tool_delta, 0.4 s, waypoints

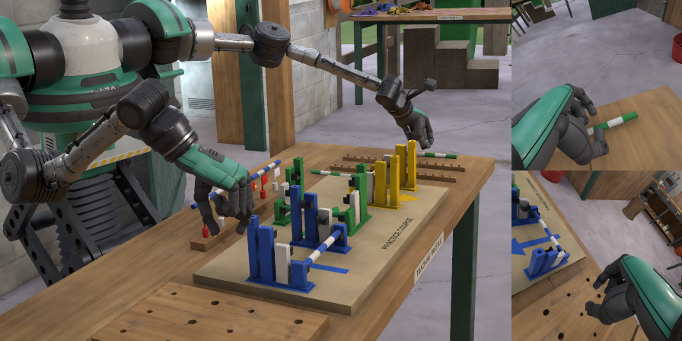R -65 380 950, -1 100 1, 100 1 -6, 12, tips 15 28 124, 15 66 125, 6 43 74, -10 40 66, -21 39 60. L 442 519 1783, 34 93 -17, -41 -1 -91, 11, tips 17 -28 106, 18 -66 107, 6 -43 74, -10 -40 66, -21 -40 59. Base. Camera 1345, -2 30 95, 100 6 0

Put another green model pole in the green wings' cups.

R500500500500500500499t500500500i500500500m500500500r500500500l500500500 L493500528500501500497t500498500i500501500m500500500l500500500 B500500500
